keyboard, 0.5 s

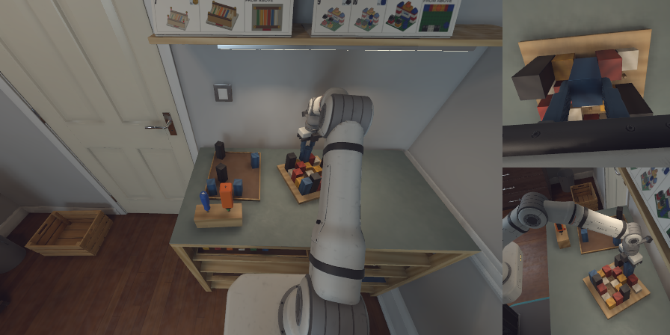R 272 612 714, 0 100 1, 95 -1 31, 36. Base. Camera 755, 0 72 69, 100 0 0

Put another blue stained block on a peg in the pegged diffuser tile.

> a1 f33 x8
